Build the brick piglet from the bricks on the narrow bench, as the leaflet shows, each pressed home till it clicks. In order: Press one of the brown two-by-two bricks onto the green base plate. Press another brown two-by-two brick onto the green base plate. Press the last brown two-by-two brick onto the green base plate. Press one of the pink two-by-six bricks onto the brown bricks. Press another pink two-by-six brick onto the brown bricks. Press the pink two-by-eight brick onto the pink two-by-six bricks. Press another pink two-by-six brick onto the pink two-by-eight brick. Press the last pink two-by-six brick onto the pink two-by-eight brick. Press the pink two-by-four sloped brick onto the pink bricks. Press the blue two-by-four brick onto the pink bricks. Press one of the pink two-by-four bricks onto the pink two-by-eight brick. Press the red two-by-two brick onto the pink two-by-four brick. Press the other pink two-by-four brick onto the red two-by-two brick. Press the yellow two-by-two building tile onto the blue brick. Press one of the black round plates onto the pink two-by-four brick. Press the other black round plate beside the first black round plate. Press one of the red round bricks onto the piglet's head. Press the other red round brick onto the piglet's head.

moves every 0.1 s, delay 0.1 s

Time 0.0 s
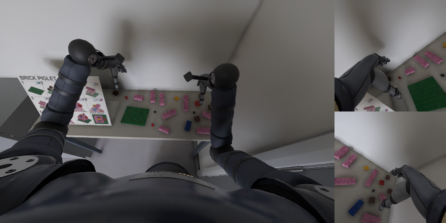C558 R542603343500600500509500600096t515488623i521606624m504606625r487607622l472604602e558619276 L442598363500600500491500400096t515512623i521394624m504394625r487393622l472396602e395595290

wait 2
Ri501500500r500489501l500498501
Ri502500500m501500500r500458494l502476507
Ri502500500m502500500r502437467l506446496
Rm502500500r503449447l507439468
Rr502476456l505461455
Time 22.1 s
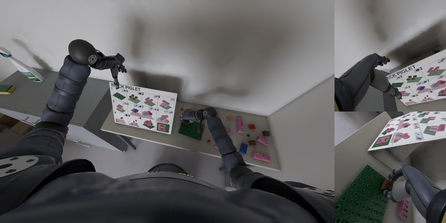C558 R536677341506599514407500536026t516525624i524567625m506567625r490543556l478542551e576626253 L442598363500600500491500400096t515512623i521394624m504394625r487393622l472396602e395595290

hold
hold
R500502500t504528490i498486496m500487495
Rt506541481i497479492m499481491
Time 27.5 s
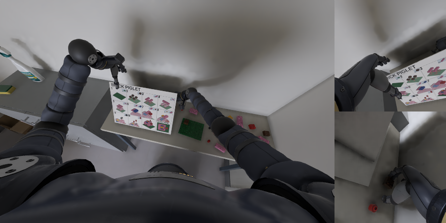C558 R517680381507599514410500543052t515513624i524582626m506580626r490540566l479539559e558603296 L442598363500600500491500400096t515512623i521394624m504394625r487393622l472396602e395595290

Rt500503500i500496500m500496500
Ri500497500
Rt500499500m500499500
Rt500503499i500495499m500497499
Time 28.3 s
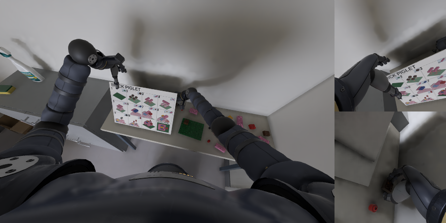C558 R517680381507599514410500543036t515519624i524571626m506572625r490540566l479539559e558603296 L442598362500600500491500400096t515512623i521394624m504394625r487393622l472396602e395595290

Rt500504500i500494500m500495500
Rt500504500i500494500m500495500
Rt500504500i500495500m500495500
Rt500499500i500499500m500495500
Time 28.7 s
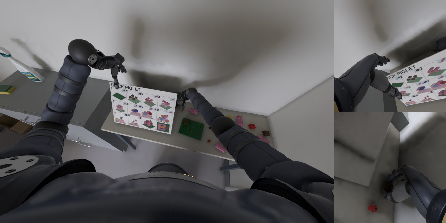C558 R517680381507599514410500543029t515522625i524565626m506566626r490540566l479539559e558603296 L442598363500600500491500400096t515512623i521394624m504394625r487393622l472396602e395595290

Rt500506499i499496499m500498499
Rt501513497i499494498m500496498r500500497l500500498
Rt501520495i499491497m500494497
Rr500500497l501500497
Ri499490498m500492497r500500497
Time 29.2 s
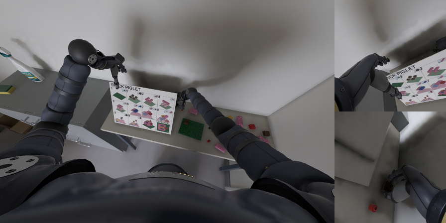C558 R517680381507599514410500543026t515523624i524565625m506566625r490540563l479539557e558603296 L442598362500600500491500400096t515512623i521394624m504394625r487393622l472396602e395595290

Rl501501498
Rr500500497l500500498
hold
R500499500t502518496i498491497r500500497l500500498
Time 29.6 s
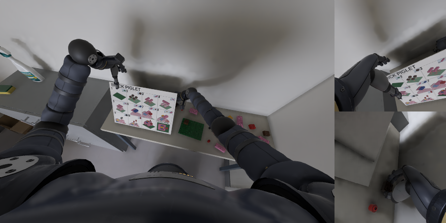C558 R517680381507599514410500543026t515523624i524564626m507566625r490540560l479540555e558603296 L442598363500600500491500400096t515512623i521394624m504394625r487393622l472396602e395595290

R500492500
R500483500
R500472499t503518496m499492497r500501498l500501498
R501463498
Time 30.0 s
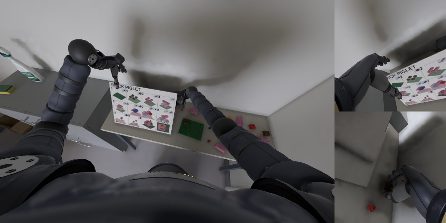C558 R517675381507599514410500543026t515524624i524564626m507566625r491540558l479540553e562604295 L442598362500600500491500400096t515512623i521394624m504394625r487393622l472396602e395595290

R501456496500499500500
R501451495r499502499l500501499
R501445494
R502441492500499500500
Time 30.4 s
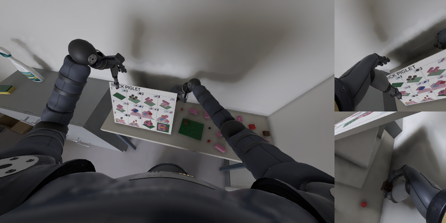C558 R517655379507599515410500543026t516524624i524565626m506566625r490542556l478541551e571605293 L442598363500600500491500400096t515512623i521394624m504394625r487393622l472396602e395595290

R503440489
R504441487499498500500
R504441484
R505443479
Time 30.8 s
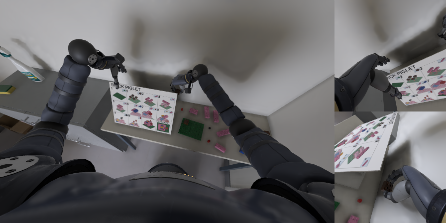C558 R519629374507599515409500541026t516524624i524565626m506566625r490542556l478542551e579601295 L442598363500600500491500400096t515512623i521394624m504394625r487393622l472396602e395595290

R507448471499499500500
R509455464499498501500
R510473455
R512495449499499500500t501517496i499490497r500501500
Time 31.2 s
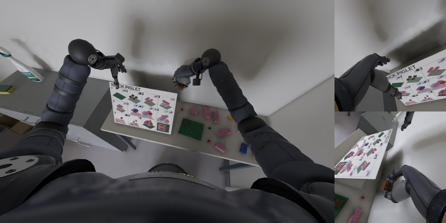C558 R522609361506599515408499539026t516524624i524565626m506566625r490542556l478542551e587600292 L442598362500600500491500400096t515512623i521394624m504394625r487393622l472396602e395595290

R512519451499499500500
R510537458499498500500
R508549466
R506554472500498500500
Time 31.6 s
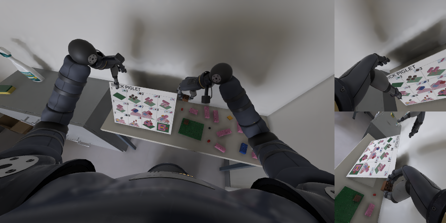C558 R527621340506599514407500538026t515524624i524565626m506566625r490543556l478542551e596608276 L442598363500600500491500400096t515512623i521394624m504394625r487393622l472396602e395595290

R505557477
R505557480500499500500
R504558483
R503558486500499500500
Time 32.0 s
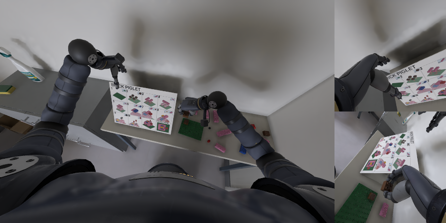C558 R529643332506599515407500536026t515524624i524565626m506566625r490543556l478542551e600614259 L442598363500600500491500400096t515512623i521394624m504394625r487393622l472396602e395595290

R502553489500498500500
R502547491
R502538494
R501528495
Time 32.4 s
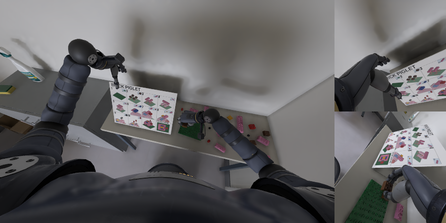C558 R530665327505599514406500535026t515524624i524565626m506566625r490543556l478542551e599617252 L442598362500600500491500400096t515512623i521394624m504394625r487393622l472396602e395595290

R501515498
R500505499
hold
hold
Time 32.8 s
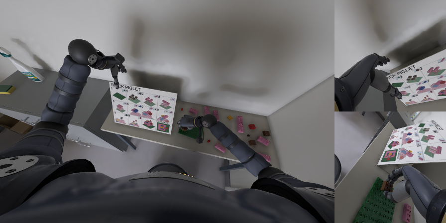C558 R530671326505599515406500535026t515524624i524565626m506566625r490543556l478542551e599618251 L442598362500600500491500400096t515512623i521394624m504394625r487393622l472396602e395595290

hold
R500507500500503500500
R499513500500505500500
R499514500500504500500
R500510500
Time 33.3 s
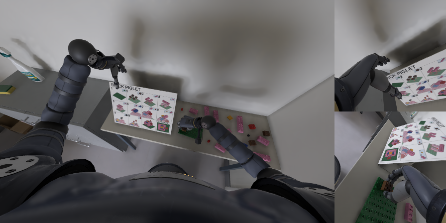C558 R530674326506599514408500539026t515524624i524565626m506566625r490543556l478542551e597619249 L442598363500600500491500400096t515512623i521394624m504394625r487393622l472396602e395595290

R500507500
R500504500
R500503500
R500503499
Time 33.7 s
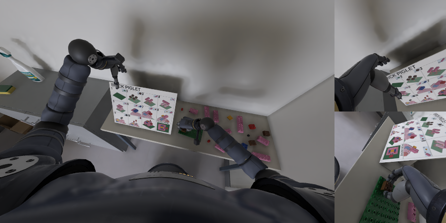C558 R530677326506599514408500539026t515524624i524565626m506566625r490543556l478542551e596619249 L442598362500600500491500400096t515512623i521394624m504394625r487393622l472396602e395595290

hold
hold
hold
R500501501t503529491i498485495m500488495l500500501
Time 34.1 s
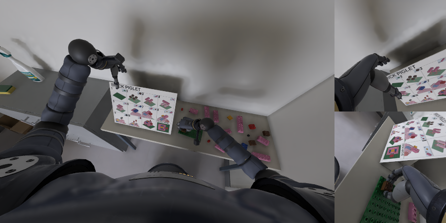C558 R530677326506599514408500539026t515523624i524564626m506566625r490543556l478542551e596619249 L442598363500600500491500400096t515512623i521394624m504394625r487393622l472396602e395595290

R500502501t505542482i497478491m499481491r500500501
R500504500t505543481i496478491m499480491
R500507500t505544480i495477491m499479491r500500499
R501508500r500500499l501500499
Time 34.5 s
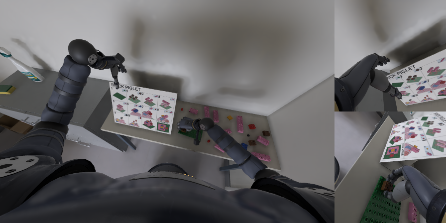C558 R530678327506599515408500540025t514524624i522564625m507565625r490543556l478542551e596619250 L442598363500600500491500400096t515512623i521394624m504394625r487393622l472396602e395595290

R501509500
hold
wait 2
R501503500t503524493i500488496m498489496
R500500500500500500500t500501500i500500501m500499500
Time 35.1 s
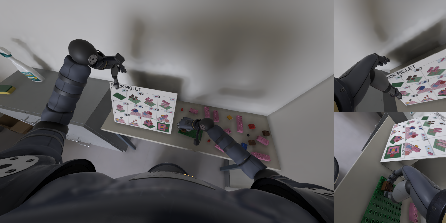C558 R530678327506599515408499539025t514524624i522564625m508565625r490543556l478542551e596620250 L442598363500600500491500400096t515512623i521394624m504394625r487393622l472396602e395595290

R500500500t500498500i500501500m500501500
R500500500t500498500i499503500m501503500
Rt500497499i499504499m501504499
Rt500494500i500508500m500508500r500499502l500499501
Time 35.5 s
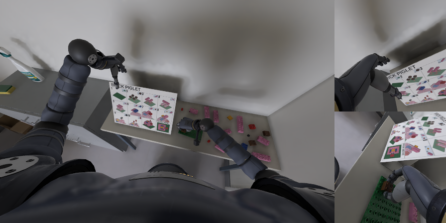C558 R530678326506599515408500540031t514521624i522567626m507567625r490543556l478542551e596619249 L442598362500600500491500400096t515512623i521394624m504394625r487393622l472396602e395595290

Rt501496500i501507500r500500504l500498505
Rt501499500m499504500r500499504l500499504
Rt501502500i501502500m499501500r500498507l501498504
R500497500i501501500r500498505l501499504
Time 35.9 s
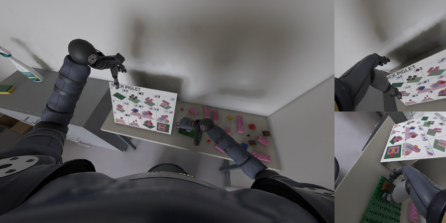C558 R530678326506599515408499540041t515517624i522574626m507574625r490542560l478540555e596619249 L442598362500600500491500400096t515512623i521394624m504394625r487393622l472396602e395595290

R500486500r500499504l501499504
R503476500t500499500i501502500m500502500r500500502
R517478500500503500500
R532487499499506501500r500500501
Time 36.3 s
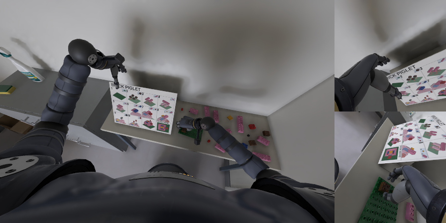C558 R531671326506599515408499540042t515518624i524575626m507575625r490540565l479539559e600618248 L442598362500600500491500400096t515512623i521394624m504394625r487393622l472396602e395595290

R544493498499509502500l500500501e523488482
R552494498499512501500
R557496498499514501500
R560497498499516502500
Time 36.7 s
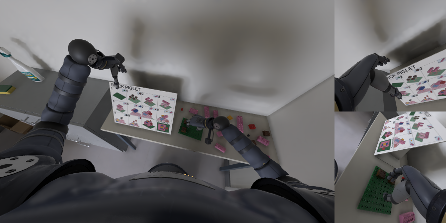C558 R550668326506599513415498553043t515518624i524576626m507576625r490540566l479539560e610611240 L442598363500600500491500400096t515512623i521394624m504394625r487393622l472396602e395595290

R561499498499517502500
R562499498499517501500
R563499498499516501500
R563500498499516502500e516480484
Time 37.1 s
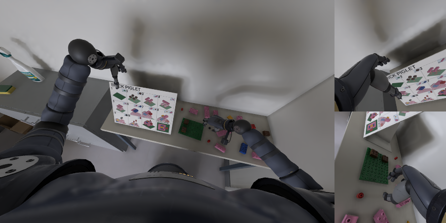C558 R577667325506599510431497573043t515518624i524576626m507576625r490540566l479539560e621601231 L442598363500600500491500400096t515512623i521394624m504394625r487393622l472396602e395595290

R562501499499517502500
R561501498498517501500
R562501498498517501500
R562501498499517501500
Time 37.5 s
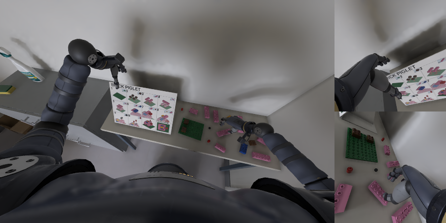C558 R604667324505600506451497587043t515518624i524576626m507576625r490540566l479539560e626594227 L442598363500600500491500400096t515512623i521394624m504394625r487393622l472396602e395595290

R562502498499517502500
R562502498499517502500
R562503498499517501500
R562503498499516501500
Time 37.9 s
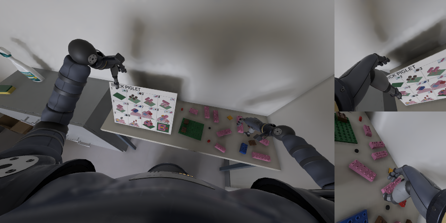C558 R631668323503600504475497597043t515518624i524576626m507576625r490540566l479539560e628590226 L442598363500600500491500400096t515512623i521394624m504394625r487393622l472396602e395595290

R562503498499516501500
R560504498499517501500
R555504498499516501500
R548504498498514501500
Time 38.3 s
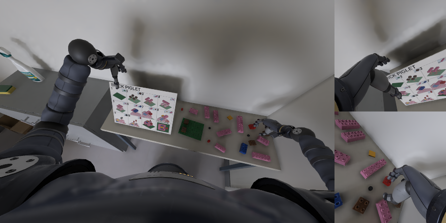C558 R657670322501600502500498600043t515518624i524576626m507576625r490540566l479539560e627593232 L442598363500600500491500400096t515512623i521394624m504394625r487393622l472396602e395595290

R539504499499511501500
R529503500499508500500
R516502500
hold
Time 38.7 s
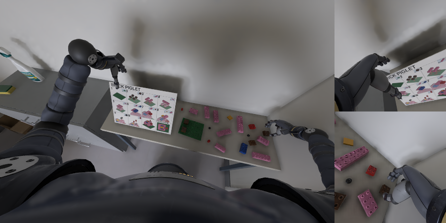C558 R672671322499600500514500599043t515518624i524576626m507576625r490540566l479539560e627594240 L442598363500600500491500400096t515512623i521394624m504394625r487393622l472396602e396595290

hold
R505500499
hold
R506501498500501500500
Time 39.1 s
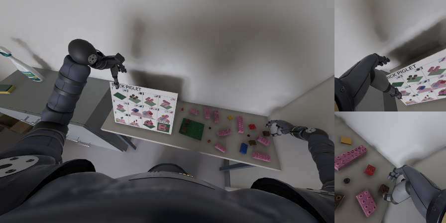C558 R672671321500600500514500599043t515518624i524576626m507576625r490540566l479539560e627594240 L442598362500600500491500400096t515512623i521394624m504394625r487393622l472396602e396595290

R507503496 L504499500
R509507494500501499500
R509513493
R507518493500501501500i500499500
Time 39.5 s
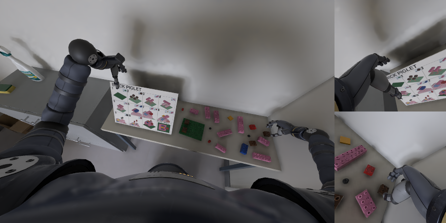C559 R674672321501600500515500599043t515518624i524576626m507576625r490540566l479539560e627595240 L443598362501600500491500400096t515512623i521394624m504394625r487393622l472396602e397595289

R507520495500501501500t500505500i500497500m500498500l500501499
R508519496t500503500i500496500m500497500l500501500
R507516497t500504500i500494500m500495500
R507513497t500504500i500494500m500495500
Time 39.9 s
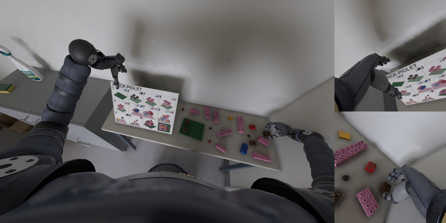C558 R675677321501600501515499599037t515521624i524573626m507574625r490540566l479539559e626598244 L443598363501600500491500400096t515512623i521394624m504394625r487393622l472396602e398595290

Ri500494500m500495500
R507507498t500504500i500494500m500495500
Rt500504500i500494500m500495500 L508498500
Rt500504500i500499500m500495500
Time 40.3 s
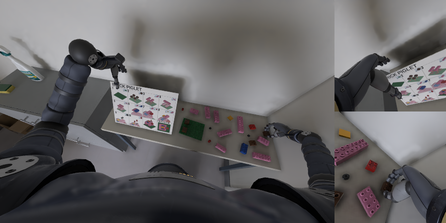C558 R675678321501600501515499599027t515525624i524566626m507568625r490540566l479540560e625598245 L443598363501600500491500400096t515512623i521394624m504394625r487393622l472396602e398595290

Rt500499500m500495500 L507498500
Rt500503499i499496499m500499499
R507505497t501508498i499493498m499497498r500500498l500500499
R507495498m499498499r500500497l500500498
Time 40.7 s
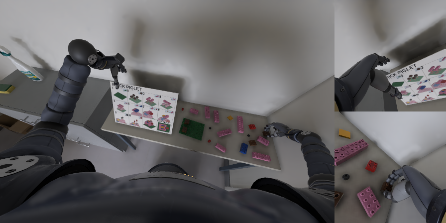C558 R674678321501600501515499599024t515525624i524564626m506565625r490540566l479540559e625598245 L443598363501600500491500400096t515512623i521394624m504394625r487393622l472396602e397595290

R504484499500500499500i500495499l500500497
R493477503501497498500r500500497
R477478504501494499500t500504500i500498500m500498500l501500498
R458487504500490501500t500504499i499497499m500497499r500501498l501500498
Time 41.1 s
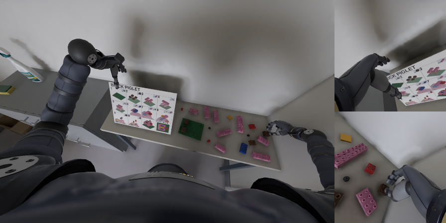C558 R667671321502600501511499599013t516533623i524559625m506563625r490540562l478540556e626594235 L442597362500600500491500400096t515512623i521394624m504394625r487393622l472396602e394595290

R461490504500489500500t499500502i500498501m501497501r500500504l500499503
R478496504t499500502m501497501
R495500502i501498501m500497501
Rt500504500i500495500m500495500
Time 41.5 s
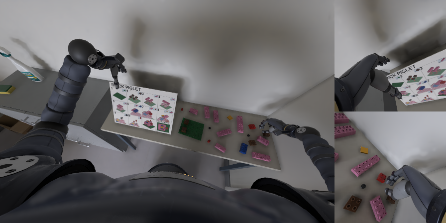C558 R657668323502600501501499600009t515533625i524557626m507559625r490540566l478539559e628592231 L442598362500600500491500400096t515512623i521394624m504394625r487393622l472396602e395595290

Rt500506500i500495500m500495500
Rt500506500i500494500m500495500
Rt500501500i500499500m500499500
R504499499500501497500t500489500i500516501m500512500
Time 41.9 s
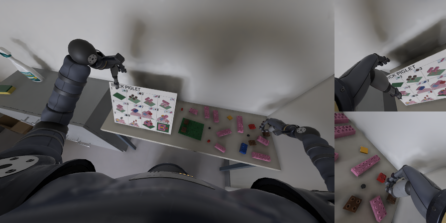C558 R658669323502600501502499600000t515538625i524552626m506554625r490540566l478539559e627592231 L442598362500600500491500400096t515512623i521394624m504394625r487393622l472396602e395595290

R512498497499504494500t500480500i501522500m500521500
R520500495499506490500t500481500i500518500m500520500
R525503494498508487500i500512499
R523507494498507487500
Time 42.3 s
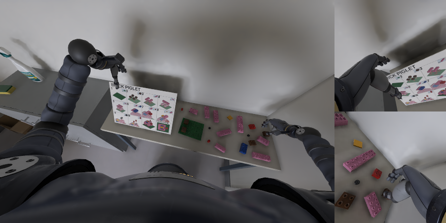C558 R665669321515599498510500600040t515519625i524573626m506575625r490540566l478539559e628590231 L442598362500600500491500400096t515512623i521394624m504394625r487393622l472396602e395595290

R518508496499506489500
R510508497499504493500
R504503499
R501500500
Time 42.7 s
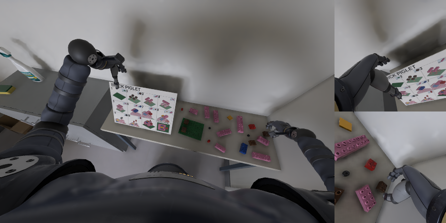C558 R671671319526597496516500599044t515517625i524577626m506576625r490540566l478539559e627592231 L442598362500600500491500400096t515512623i521394624m504394625r487393622l472396602e395595290

hold
hold
R500506500
R501513500500501500500t500502500i500498500m500498500
R501517500t500506499
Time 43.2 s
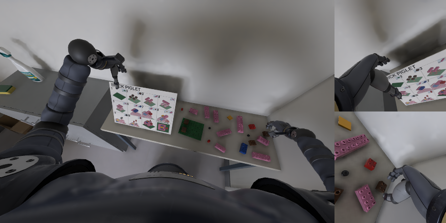C558 R671673319526597496516500599044t515518625i524577626m506576625r490540566l478539559e626594232 L442598362500600500491500400096t515512623i521394624m504394625r487393622l472396602e395595290

R501516501t500503500m500499500
R500513500t500505500i500494500m500495500
R500507500t500504500m500495500
Rt500504500i500494500m500495500
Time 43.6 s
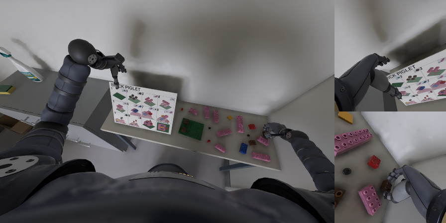C558 R672679319526597495516500599034t515523624i524572626m506573625r490540566l478539559e624597235 L442598362500600500491500400096t515512623i521394624m504394625r487393622l472396602e395595290

Rt500504500i500494500m500495500
Rt500499500i499494500m500495500
Rt500501500i499498500m500499500
Rt501509498i499497499m500498499r500500499
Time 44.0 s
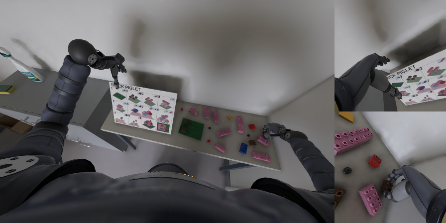C558 R671679320526597496516500599029t515523625i524567626m506567626r490540566l478539559e624597235 L442598362500600500491500400096t515512623i521394624m504394625r487393622l472396602e395595290

Rt502517496i499495498m500496498r500500497l501501498
Rt502520495i499492497m499493497l501501497
R500494500t501517495i499491497m499492497r500500497
R499486500t501517495i499490497m499491497r500500497l501500498
